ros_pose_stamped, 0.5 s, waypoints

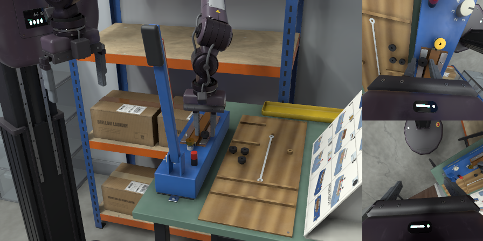R 268 -32 324, 0 0 -100, 0 100 0, 110. L 308 319 90, 0 0 -100, -83 -56 0, 33. Base. Camera 1037 -448 676, -65 60 -46, 69 72 -3
right_pose: {position: {x: 0.2676, y: -0.0323, z: 0.3245}, orientation: {x: 0.000, y: -1.000, z: 0.002, w: 0.001}}
right_gripper: {position: 0.1100}
left_pose: {position: {x: 0.3081, y: 0.3187, z: 0.0903}, orientation: {x: -0.884, y: 0.468, z: 0.001, w: 0.002}}
left_gripper: {position: 0.0328}
base: {forward: 0.0000, left: 0.0000, turn_left: 0.000}

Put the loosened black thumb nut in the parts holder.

right_pose: {position: {x: 0.2676, y: -0.0324, z: 0.3246}, orientation: {x: 0.000, y: -1.000, z: 0.001, w: 0.001}}
left_pose: {position: {x: 0.3088, y: 0.3187, z: 0.0905}, orientation: {x: -0.568, y: 0.823, z: -0.001, w: -0.003}}
left_gripper: {position: 0.0128}
